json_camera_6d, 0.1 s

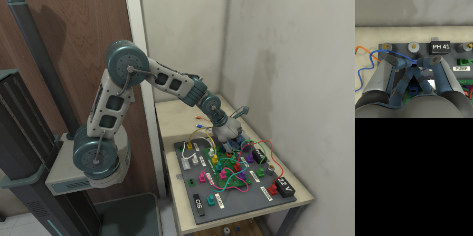R 248 110 751, 57 62 54, -43 78 -45, 9, tips 0 -19 157, 20 0 157, 0 9 152, -10 0 153. Base. Camera 562, -5 -83 -56
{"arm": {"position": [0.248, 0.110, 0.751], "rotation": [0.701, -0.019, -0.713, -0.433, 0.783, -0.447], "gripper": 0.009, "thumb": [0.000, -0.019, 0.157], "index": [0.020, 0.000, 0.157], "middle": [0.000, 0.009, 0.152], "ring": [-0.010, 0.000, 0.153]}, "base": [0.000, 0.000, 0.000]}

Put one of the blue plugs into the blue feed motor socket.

{"arm": {"position": [0.246, 0.115, 0.754], "rotation": [0.708, -0.013, -0.706, -0.440, 0.774, -0.455], "gripper": 0.000, "thumb": [0.000, 0.001, 0.146], "index": [-0.011, 0.000, 0.138], "middle": [0.000, -0.009, 0.140], "ring": [0.009, 0.000, 0.140]}, "base": [0.000, 0.000, 0.000]}
